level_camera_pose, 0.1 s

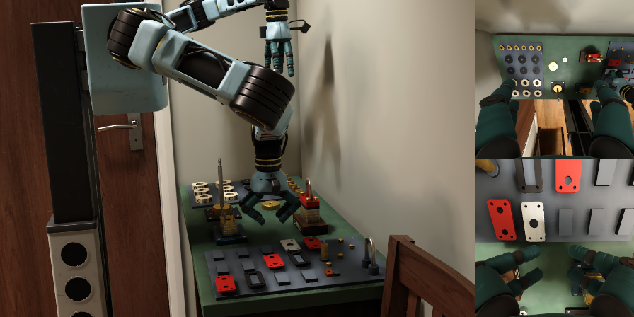R 54 446 1316, 0 100 0, -99 0 -15, 33, tips 19 -25 109, 19 24 109, -19 24 109, -19 -24 109. L 108 113 1635, 0 100 0, 14 0 -99, 112, tips 19 66 131, 19 -66 131, -19 -66 131, -19 66 131. Base. Camera 1305, -1 21 98, 100 5 0
R513612579500600500401500485033t500500500i500500500m500500500r500500500 L527528659500600500514500401112t500500500i500500500m500500500r500500500 B500500500

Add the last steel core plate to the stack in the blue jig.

R522617571500600500401500486033r500501500
